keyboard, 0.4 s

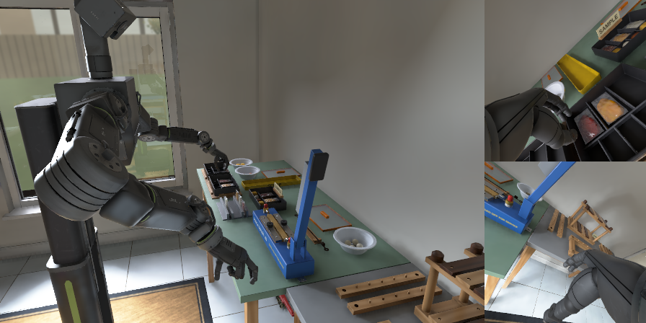R -29 510 626, 0 100 0, 100 0 -10, 74, tips 13 -4 105, 20 83 106, 6 83 105, -9 34 55, -18 33 50. L -122 562 1559, 0 100 0, -97 0 -25, 22, tips 13 -22 104, 20 -56 105, 5 -56 105, -8 -34 55, -17 -33 50. Base. Camera 652, -1 32 95, 100 2 0

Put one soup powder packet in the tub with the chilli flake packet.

R> x1 L> d7 r1 s67 x5 index 0 2 0 middle 0 -1 0 ring 0 0 1 little 0 0 1
